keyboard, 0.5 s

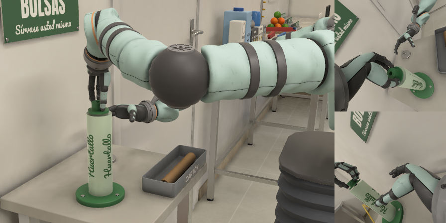R -126 361 1114, -20 -1 -98, -98 1 20, 76, tips 12 -5 105, 18 83 105, 4 84 105. L -147 283 982, 0 100 -1, 39 -1 -92, 33, tips 13 -17 104, 18 -63 105, 4 -62 105. Base. Camera 519, 1 29 96, 100 -2 0

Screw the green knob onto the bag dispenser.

L> a2 f1 w1 q60
